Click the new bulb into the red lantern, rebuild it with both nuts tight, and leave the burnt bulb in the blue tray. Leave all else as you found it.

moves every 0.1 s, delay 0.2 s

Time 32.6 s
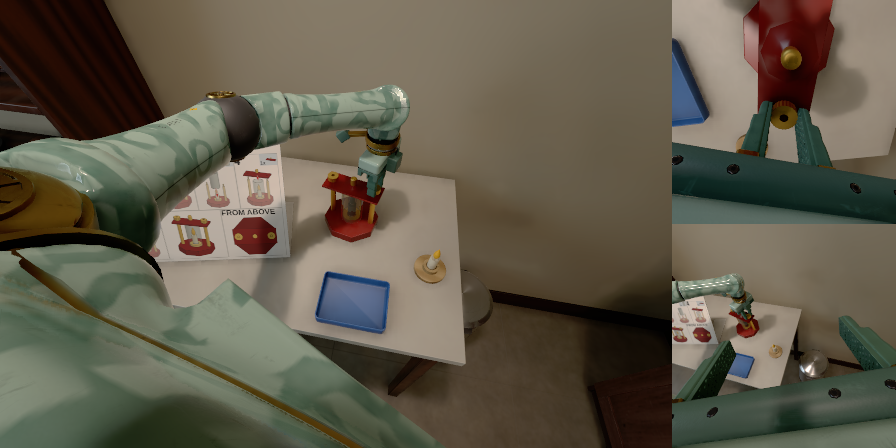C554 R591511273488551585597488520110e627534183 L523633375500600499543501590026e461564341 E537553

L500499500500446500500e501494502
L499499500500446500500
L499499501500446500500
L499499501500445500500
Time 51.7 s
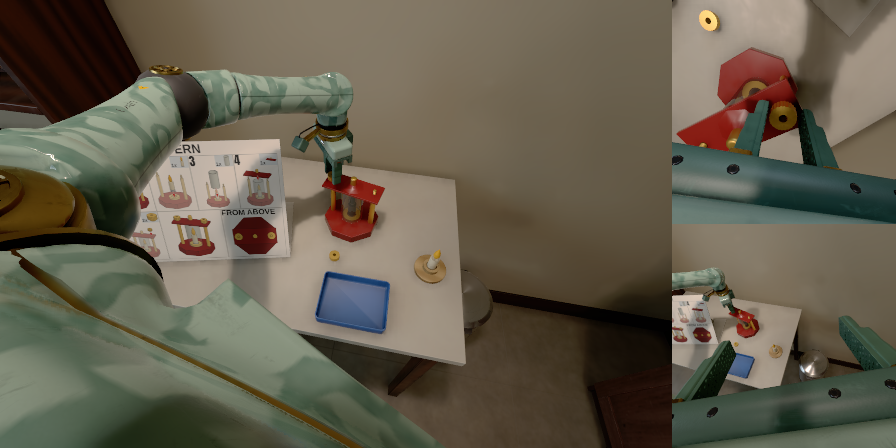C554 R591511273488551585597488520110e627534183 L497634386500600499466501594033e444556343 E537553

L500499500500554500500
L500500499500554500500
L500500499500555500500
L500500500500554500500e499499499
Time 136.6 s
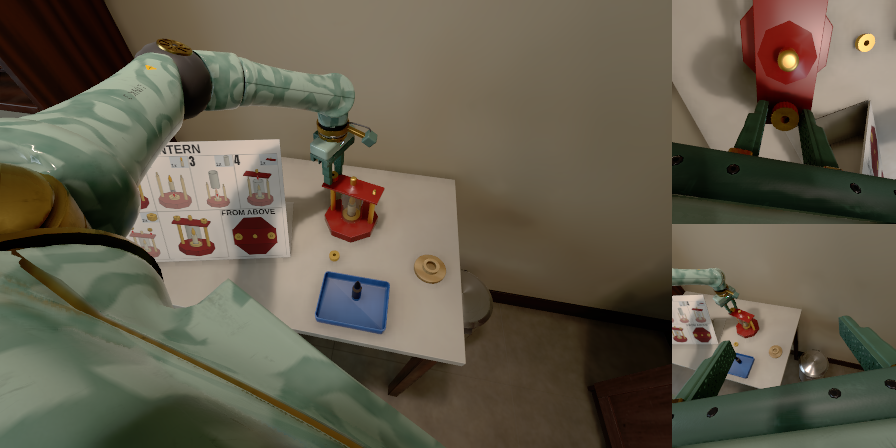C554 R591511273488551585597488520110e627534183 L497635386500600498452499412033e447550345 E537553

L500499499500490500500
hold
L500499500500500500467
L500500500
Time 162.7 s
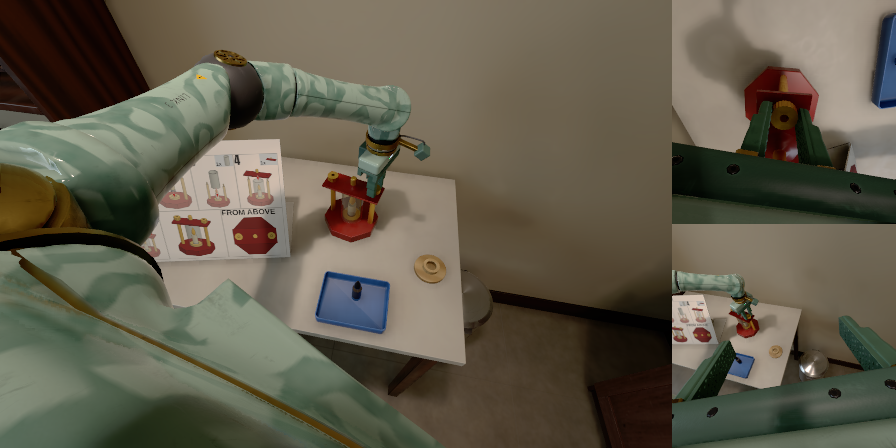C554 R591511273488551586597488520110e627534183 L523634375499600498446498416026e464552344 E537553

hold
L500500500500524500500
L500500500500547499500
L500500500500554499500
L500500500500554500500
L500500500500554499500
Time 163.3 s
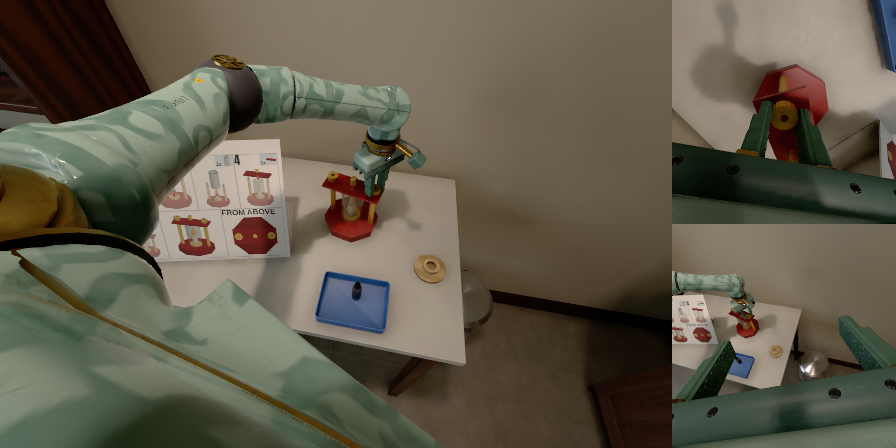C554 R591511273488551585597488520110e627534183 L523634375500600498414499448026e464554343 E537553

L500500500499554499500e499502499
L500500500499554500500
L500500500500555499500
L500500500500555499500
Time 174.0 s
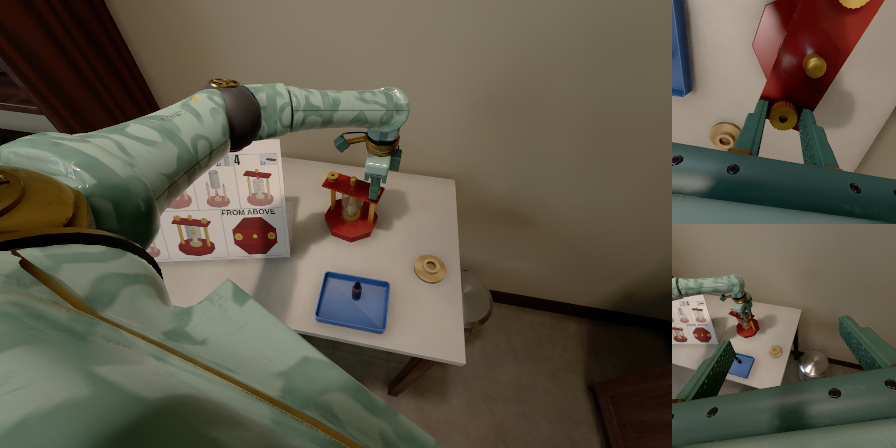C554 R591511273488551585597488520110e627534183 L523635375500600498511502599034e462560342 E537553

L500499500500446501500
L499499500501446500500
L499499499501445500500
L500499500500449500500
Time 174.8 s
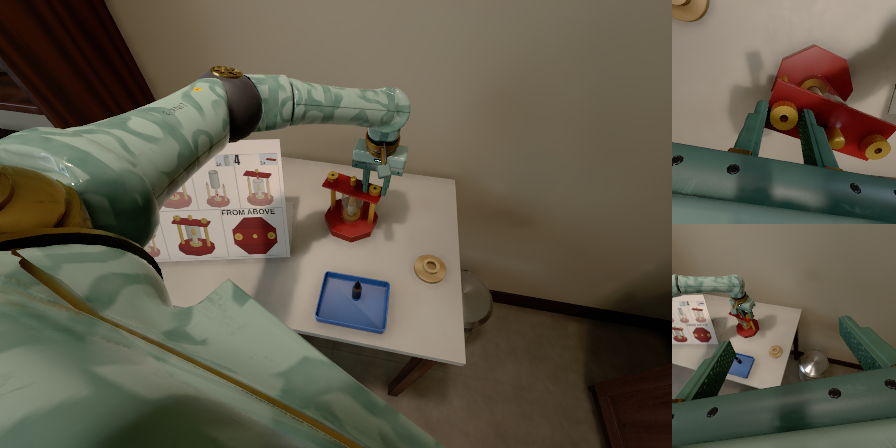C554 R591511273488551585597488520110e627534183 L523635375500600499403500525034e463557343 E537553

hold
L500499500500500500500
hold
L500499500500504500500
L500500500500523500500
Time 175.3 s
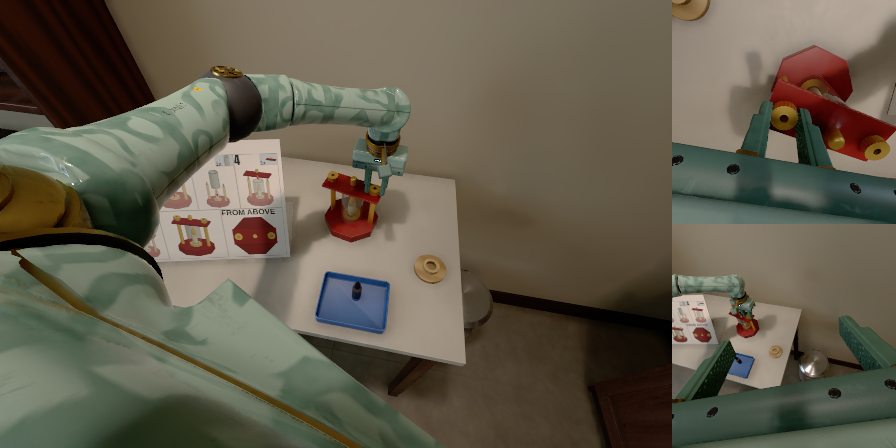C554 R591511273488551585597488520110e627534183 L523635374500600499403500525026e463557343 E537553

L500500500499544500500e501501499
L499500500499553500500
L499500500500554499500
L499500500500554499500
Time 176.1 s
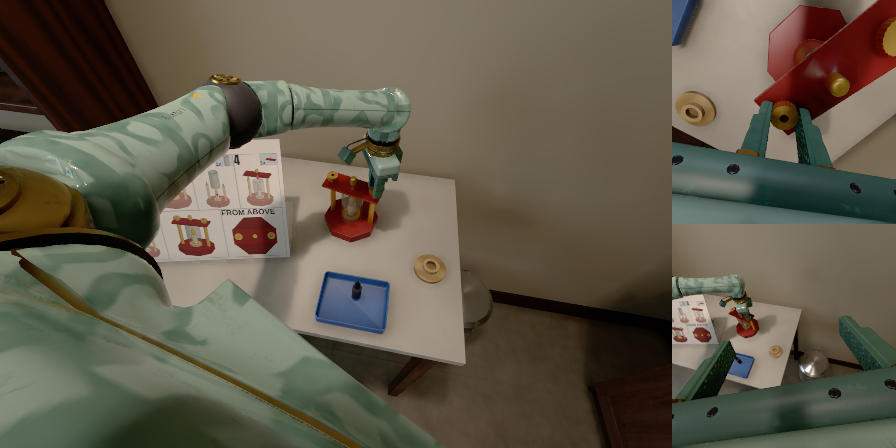C554 R591511273488551585597488520110e627534183 L523635375500600499486501599026e462559342 E537553

L499500500500555500500
L499500500500554500500
L499500500499554499500
L499500500499554499500
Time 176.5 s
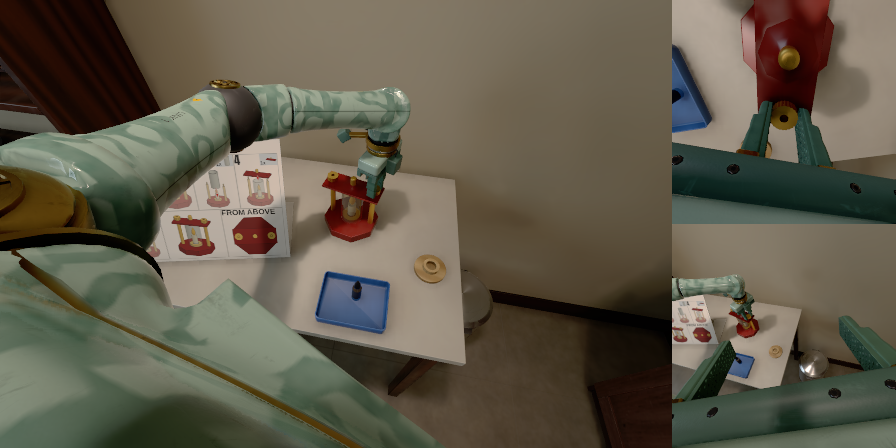C554 R591511273488551586597488520110e627534183 L523635375499600499565501576026e462561342 E537553

L499500500500555500500
L499500500500554500500
L500500500500555499500e500500500
L500500500500555499500
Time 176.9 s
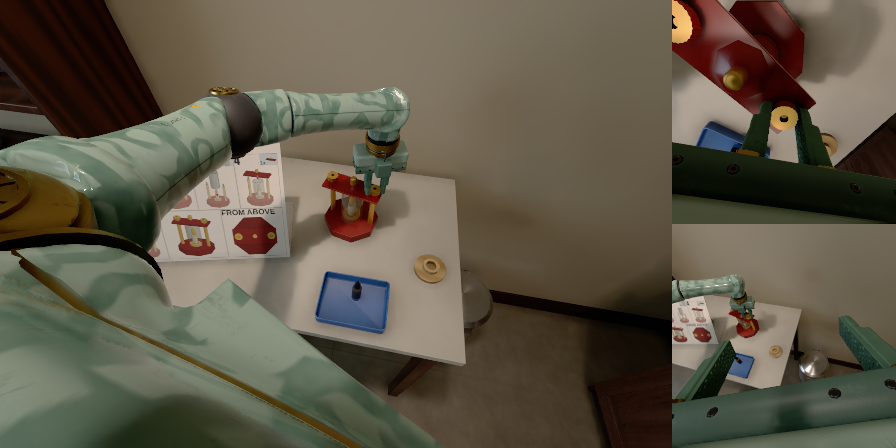C554 R591511273488551585597488520110e627534183 L523635374500600498600501504026e462563341 E537553

L499500500500555499500
L499500499500556499500
L499500500500552500500
L500500500500532500500
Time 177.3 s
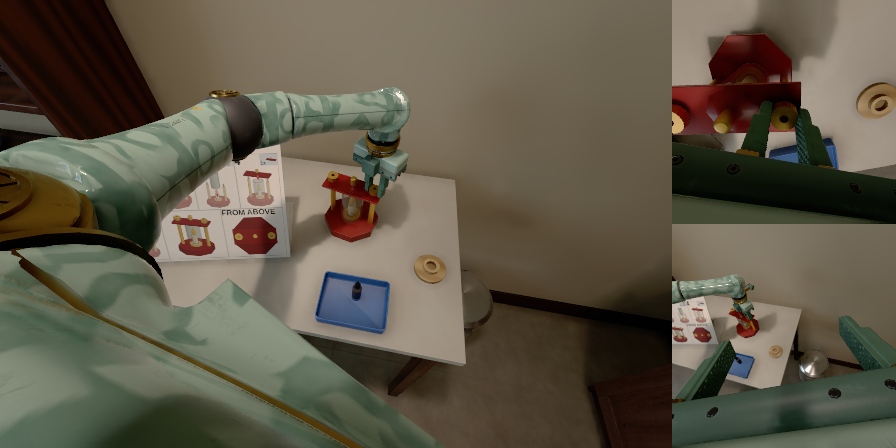C554 R591511273488551585597488520110e627534183 L523635375500600498571499429026e462564341 E537553

L500500500500511500500
hold
hold
L499500500500502500519
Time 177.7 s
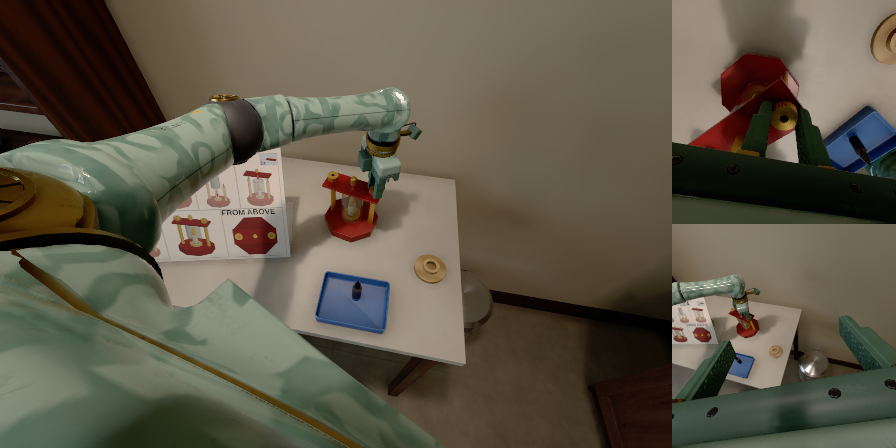C554 R591511273488551585597488520110e627534183 L523635375499600499529499404025e462565340 E537553

hold
hold
hold
L500499499
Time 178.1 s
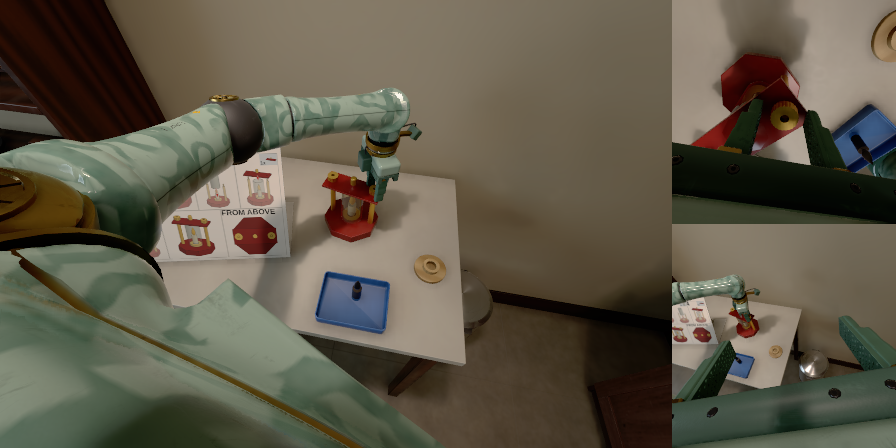C554 R591511273488551585597488520110e627534183 L523635375499600499527499404044e462565340 E537553

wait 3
L500489500500499499500
L499478499501498499540
L496472495505492496540
L493470490510485492540
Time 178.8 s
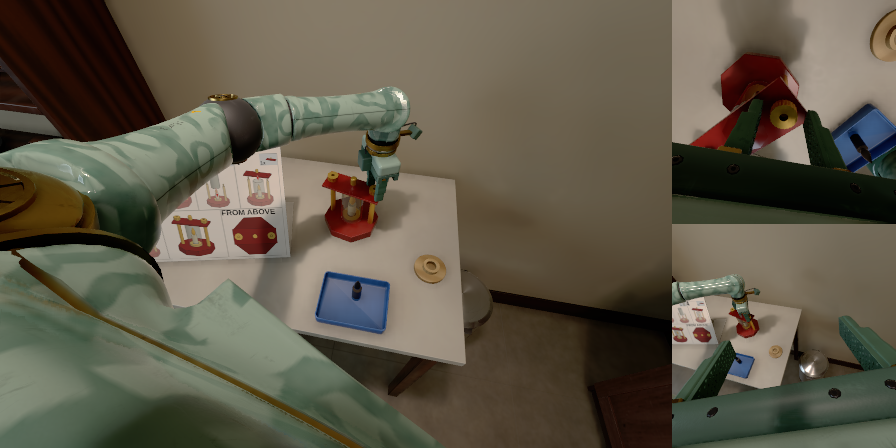C554 R591511273488551585597488520110e627534183 L523633375500600499528499404044e461564340 E537553

L491473487513482489526
L491476486513481487500
L491477485511481486500
L491477485511482485500
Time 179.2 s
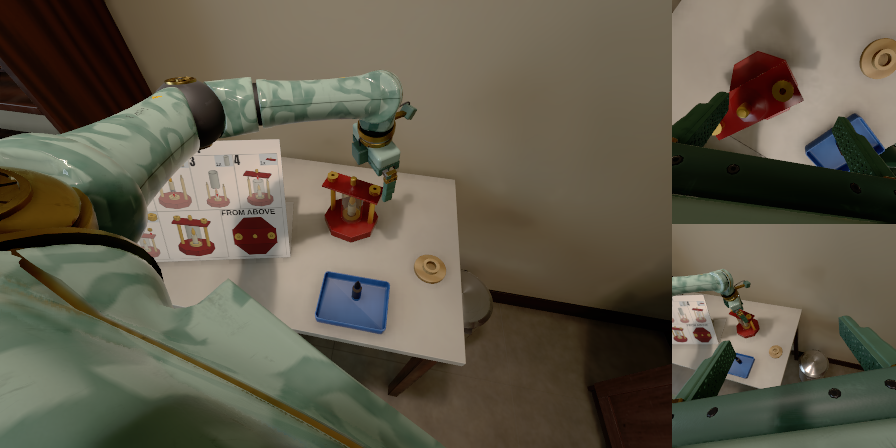C554 R591511273488551586597488520110e627534183 L520621371509599514546508412110e447560342 E537553

L490477485510482484500
L490477485509483483500
L491479486508485484500
L492484488507488486500
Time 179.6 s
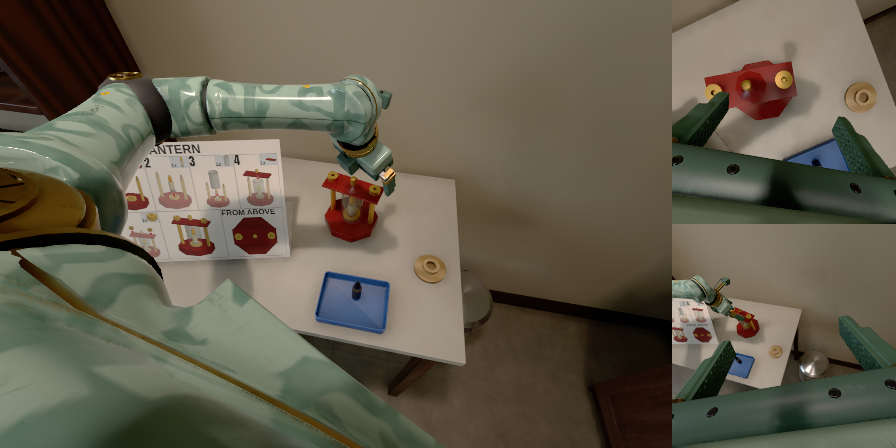C554 R591511273488551585597488520110e627534183 L516610364524591535571508430110e431557340 E537553

L496491494504493492500
L499497498
hold
hold
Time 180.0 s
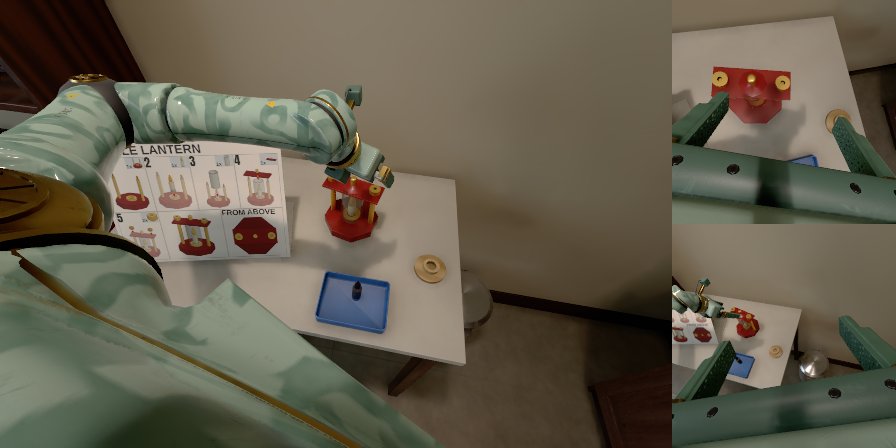C554 R591511273488551586597488520110e627534183 L513603360533580549583500445110e423557338 E537553

hold
hold
hold
hold
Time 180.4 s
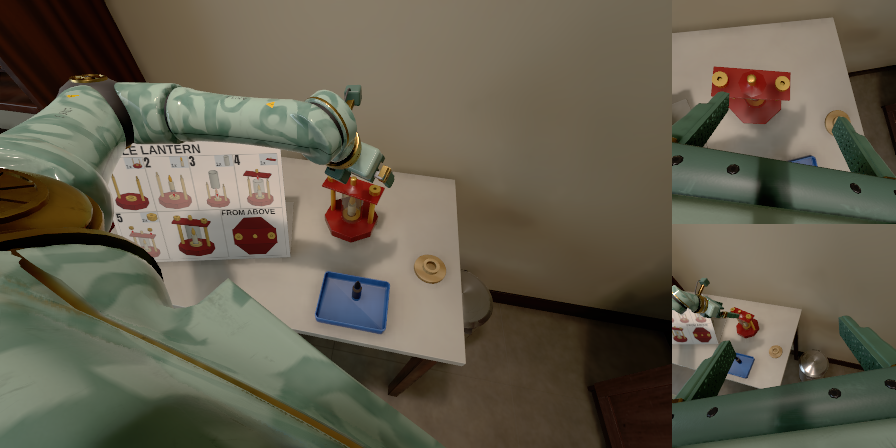C554 R591511273488551585597488520110e627534183 L513603359533581549583500445110e423557338 E537553

hold
hold
hold
hold
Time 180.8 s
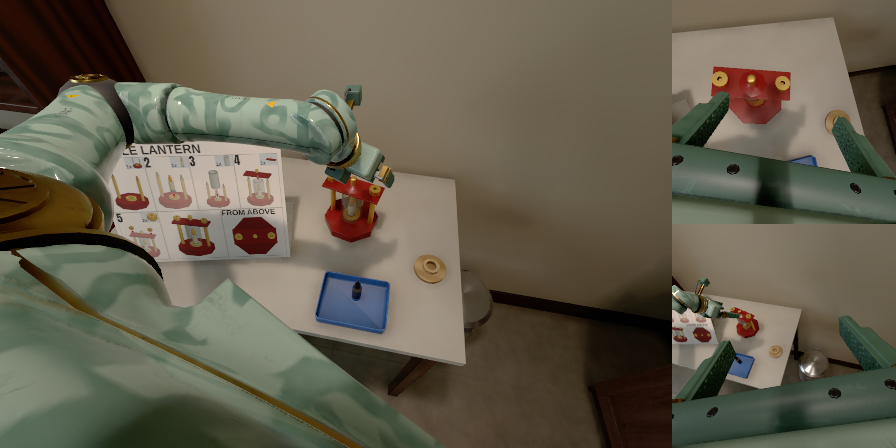C554 R591511273488551585597488520110e627534183 L513603359533581549583500445110e423557337 E537553

hold
hold
hold
hold
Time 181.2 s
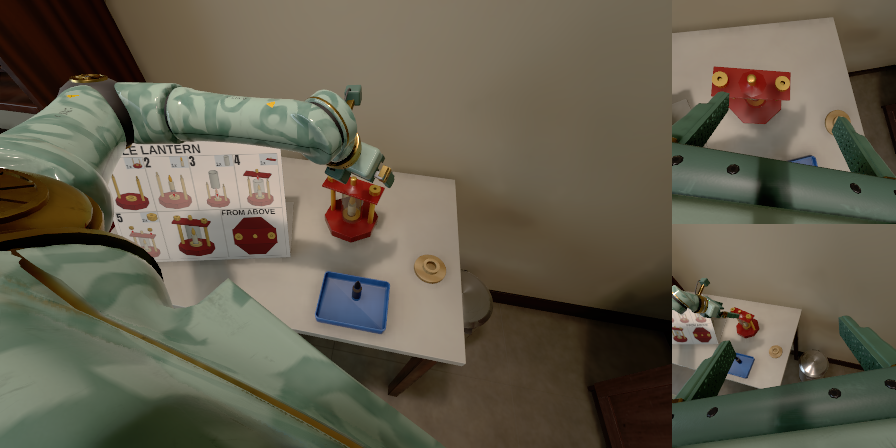C554 R591511273488551585597488520110e627534183 L513603359533581549583500445110e423557338 E537553

done
